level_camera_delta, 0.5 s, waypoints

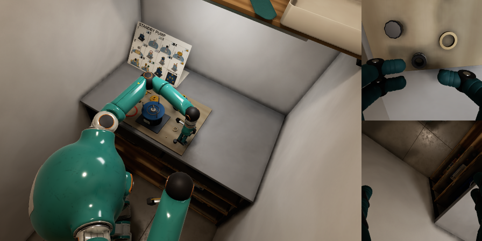R 56 787 183, 0 100 0, -16 0 99, 126, tips 0 -75 146, 12 74 147, -12 74 147. L 146 1086 635, 0 100 0, 63 0 78, 36, tips 0 27 129, 12 -26 130, -12 -26 130. Base. Camera 1145, 9 82 57, 99 -11 0

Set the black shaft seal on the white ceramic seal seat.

R500500500 L500545498500500499499t500500500i500500500m500500500 B500500500
